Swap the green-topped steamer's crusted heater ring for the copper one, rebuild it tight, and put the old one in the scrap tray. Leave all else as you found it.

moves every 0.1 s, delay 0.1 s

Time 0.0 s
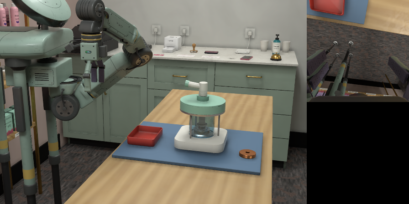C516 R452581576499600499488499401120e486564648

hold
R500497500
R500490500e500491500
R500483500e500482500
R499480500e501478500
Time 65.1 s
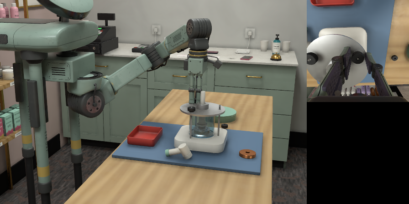C516 R540598607500600500541500591031e503572681

R501500500500557501500e498496500
R500500500500557500500e500499500
R500500500500557500500e500499499
R500500499500558500500e501501499
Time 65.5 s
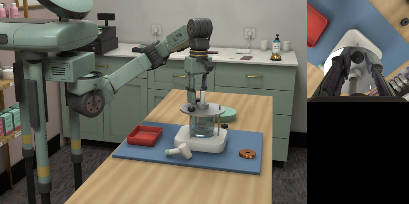C516 R540598607500600500595500531031e503572681

R500500499500556500500e500501500
R500500500500556500500e500500500
R500500500500558500500e501502500
R500500500500556500500e500499500
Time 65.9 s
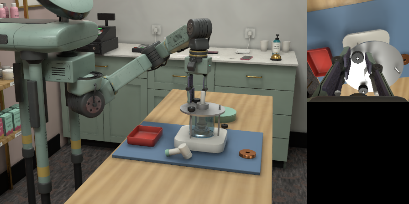C516 R540598607500600500586500449031e503572681

R500500500500557500500e501501500
R500500500500556500500e500500500
R500500500500557500500e500499499
R499500500501557500500e501501499
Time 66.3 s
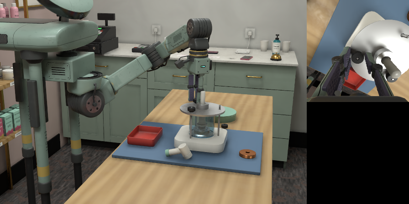C516 R540598607500600499521499402031e503573681

R499500500500554500500e499498500
R500500500500542500500
R500500500500526500500e502502499
R500500500500512500500
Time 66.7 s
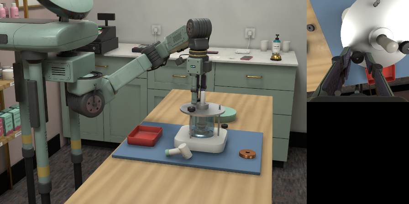C516 R540598607500600500448500415031e503573681

R500500500
hold
hold
R500500500500496500484
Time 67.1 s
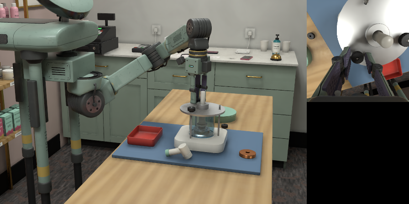C516 R540598607500600500439500421031e504573681

R500500500500489500500
R500500500500471500500
R500500500500453500500
R500500499500444500500e483475501
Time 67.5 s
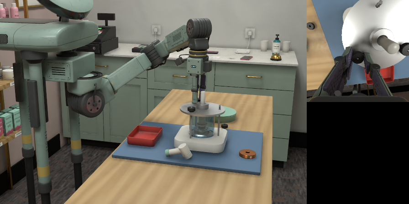C516 R540598607500600500465500406024e502571681

R500500500500443500500e488482500
R500500500500444500500e495493500
R500500500500444500500e499499500
R500500500500443500500e500501500
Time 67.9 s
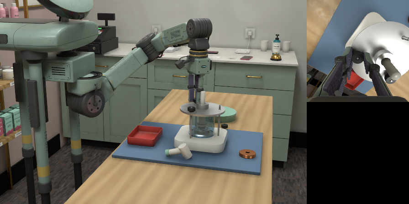C516 R540598607500600500545500411023e498564682

R500500500500443500500e498497500
R500500500500442499500e499498500
R500500500500443499490e501502501
R500500500500444500500e501502500
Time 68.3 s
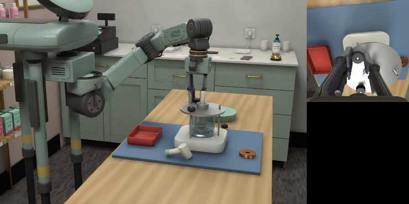C516 R540598607500600500597500475023e497564681

R500500500500443499500e500501501
R500500500500443499500e500501501
R500500500500442499500e499500501
R500500500500442499500e499500501
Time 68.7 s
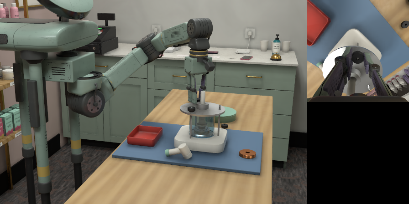C516 R540598607500600500584500554023e498564681

R500500500500443499500e499500501
R500500500500443499500e499499501
R500500500500442499500e499499500
R500500500500443499500e499499500
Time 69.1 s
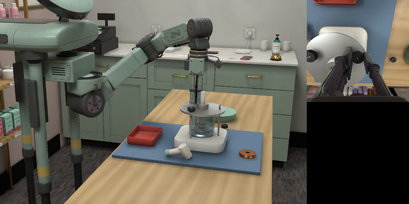C516 R540598607500600499516501599023e497564682

R500500500500443499500e499499500
R500500500500442500500e500499500
R500500500500442500500e501500499
R499500500500443500500e500499499
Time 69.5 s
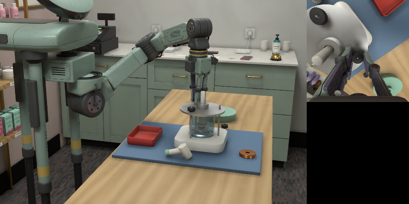C516 R540598607500600499436500577023e497564682

R499499500500447500500e501501499
R500500500500462500500
R500500500500480500500
R500497500
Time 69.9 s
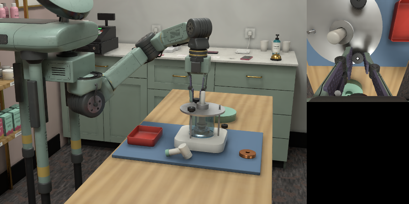C516 R540598607500600500403500523023e497564682

R500495500500498500500
hold
hold
hold
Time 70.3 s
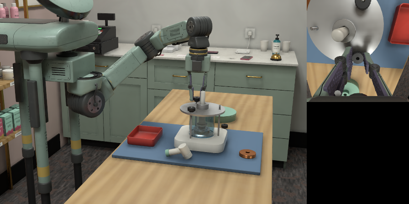C516 R540596607500600500402500520023e496562681

R500489501500503500500e502499497
R501478504500508500500e502498496
R505479511500525500500e505506499
R508489519501543500500e509517505
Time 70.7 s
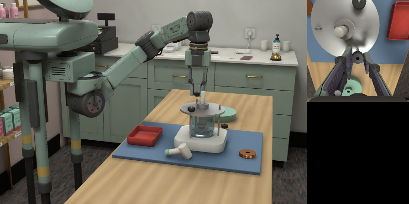C516 R540591608500600499404500529023e497562681

R510499524501553500500
R511506526500556500500e506524512
R511512525500556501500e500518513
R511515526501557500500e496514515
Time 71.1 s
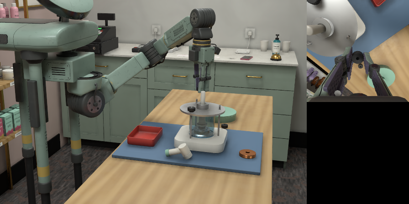C516 R545591618500600499452501588023e500571684

R510517525501557500500e496515515
R510520526500558500500e493514516
R510522525500557500500e485502517
R510524524500555500500e485501516
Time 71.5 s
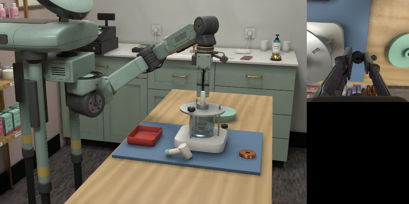C516 R549599629500600500533501594023e498577691

R510527524500555500500e486505516
R511533525500556500500e487508516
R510540525500555500500e486506515
R509545522500551500500e489514515
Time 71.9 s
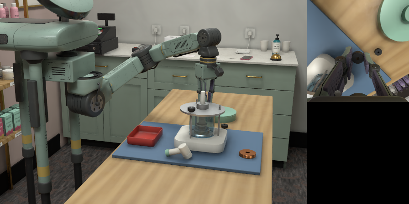C516 R553612640500600500591500541023e492579697

R507547516500538500500e491512512
R504546510500523500500e494513510
R501533505500511499500e497512507
R500520501e499510504
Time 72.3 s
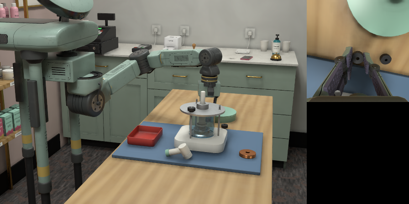C516 R556631646500600500600500494023e488584703

R500509500e500504501
hold
hold
R500501500500499501510
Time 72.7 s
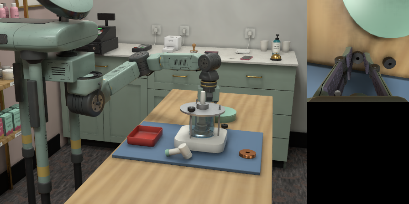C516 R556635646501600500600499492023e487586704

hold
R500501500500500500500
hold
R500499500
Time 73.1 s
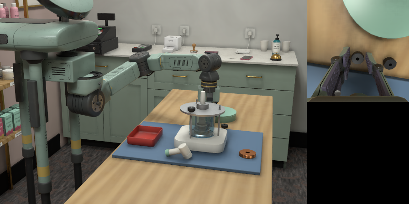C516 R556635646500600500600500492033e487587704

hold
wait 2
R500487500
R500473499500501500500
R498459493500506500500
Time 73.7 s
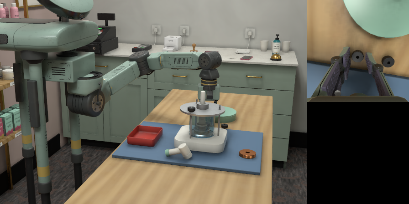C516 R556631646500600500600500492033e487586703

R495452487500513500500
R493451480500521500500
R491453475500526500500
R489455469500531500500
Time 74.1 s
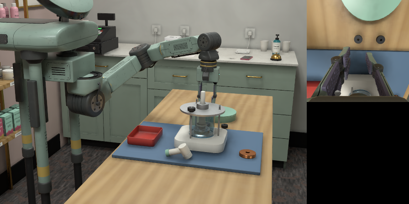C516 R554611640501600500595499470033e489578699

R488459466500535501500
R486462463500538501500
R486464461501541500500
R485467458500543500500e516486470
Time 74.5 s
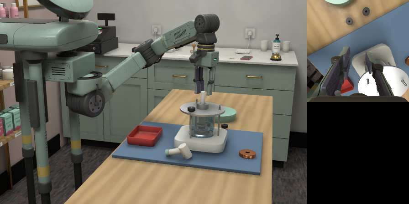C516 R548594625500600500568500426033e495572690

R484470456500545500500e512480468
R484474456500546500500e508478468
R483477453500549500500e508479466
R482486451500550500500e510486466
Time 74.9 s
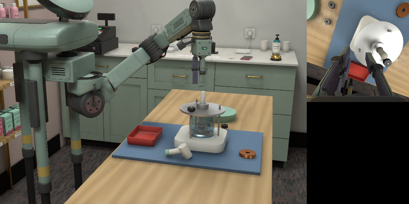C516 R542581606500600500506500400033e501564676

R482495451500551501500e513493467
R484509456500546501500e517505472
R487523464500538500500e518515480
R493531477499524500500e515519492
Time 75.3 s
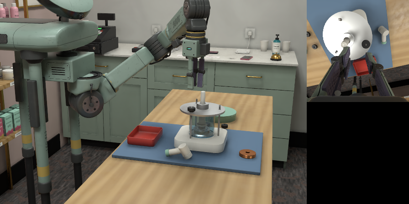C516 R534581586500600500441500420033e506561663

R497529489499511500500
R499517497499503500500
R499507500
R500501500500500500500
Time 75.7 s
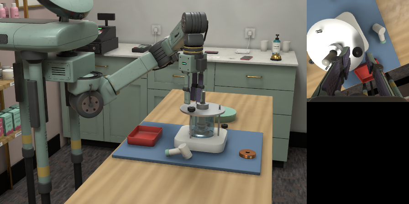C516 R533591582500600500428500431033e511567661

hold
R500501501
R500509501
R500517501
R500518501
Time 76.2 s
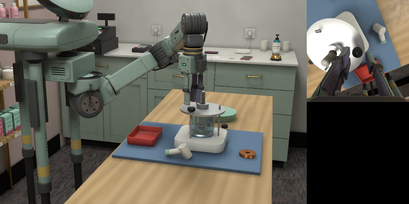C516 R533593582500600500428500431033e511568662

R500513501
R500506500
R500502500
hold
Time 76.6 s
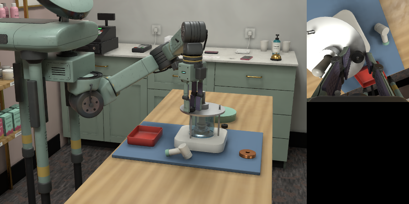C516 R533598582500600500428500431033e512571663

R500500500500500500482
hold
hold
hold
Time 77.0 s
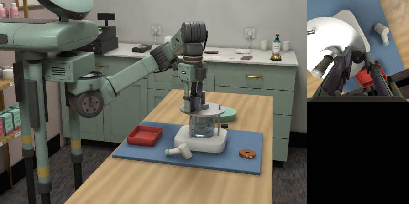C516 R533598582500600500428500431024e512571663

hold
hold
hold
hold
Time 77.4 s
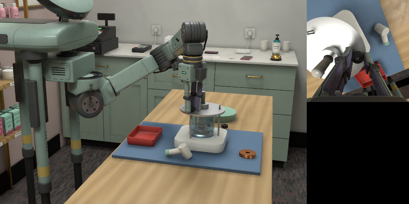C516 R533598582500600500428500430023e512571663

hold
hold
R500500500500477500500
R500500500500454500500
R500500500500443500500
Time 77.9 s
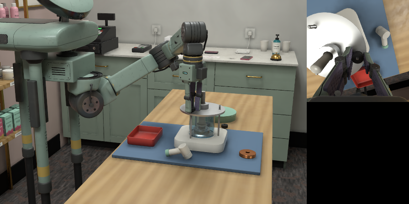C516 R533598582500600500445500416023e511570664

R500500500500443500500e491487502
R500500500500442500500e497496501
R500500500500444499500e500500501
R500500500500443499500e501502501
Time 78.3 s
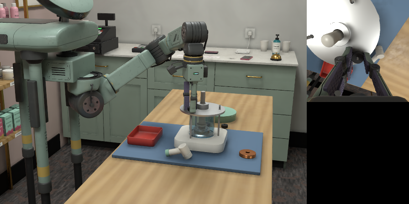C516 R533598582500600500526500403023e508564664

R500500501500444499500e501502501
R500500501500443500500e498497501
R500500501500442499500e498498501
R500500501500442499500e501503501
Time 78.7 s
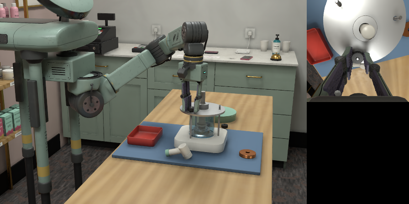C516 R533598582500600500589500454023e508564664

R500500501500443499500e499500501
R500499501500443499500e499499501
R500499501500443499500e501502501
R500499501500443499500e499499501
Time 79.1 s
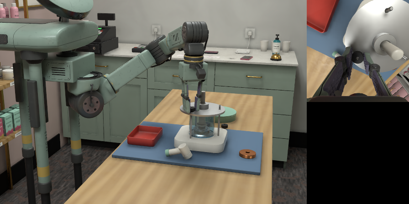C516 R533598582499600500593501536023e508564664

R500499501500444499500e499499501
R500499501500442499500e498497501
R500499500501443499500e498497500
R499499500501443499500e501501499
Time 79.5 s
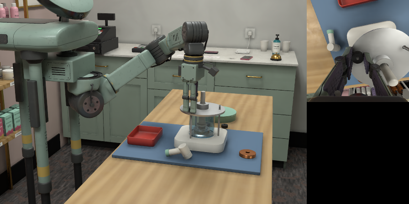C516 R533598582499600499537501593023e508564665

R500499500501443499500e500500500
R500499500501443499500e499498500
R500499500501442499500e501501499
R500499500501443500500e500499499
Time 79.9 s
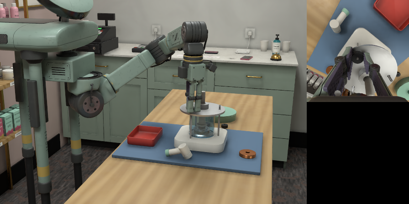C516 R533598582500600500455500589023e508564665

R500499500500446500510e500499499
R500499500500462500507
hold
R500500500501516500500
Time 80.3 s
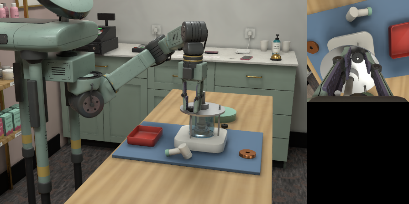C516 R533598582500600500410500544031e507564665

R500501500501542500500e513520496
R500501500500555500500
R500501500500558501500
R500500500500558500500e506509497
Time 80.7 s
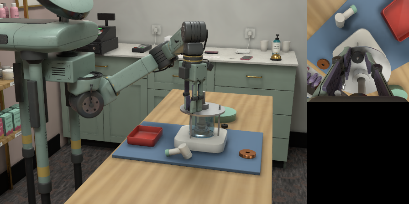C516 R533598582500600500451500587031e511570664

R500500500500556500500e500499500
R500500501500557500500e500500500
R501500500500557500500e499499500
R501500500500558500500e500500499
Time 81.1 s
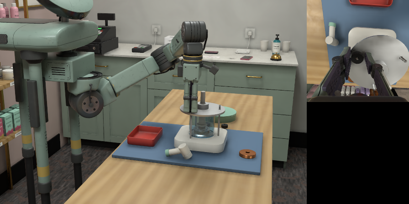C516 R533598583500600500533500595030e513572663

R500500500501556500500e500499499
R500500500500557500500e500498500
R500500500500557501500e501501499
R500500500500558501500e499499500
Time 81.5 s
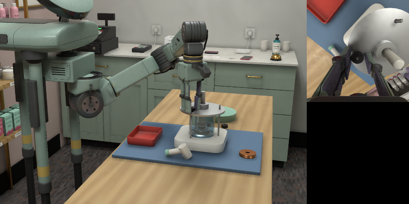C516 R533598582500600500592500540031e513572663

R500500499500558500500
R500499500500557500500e501501499
R500500500500556500500e500499500
R500500500500556500500e499498500
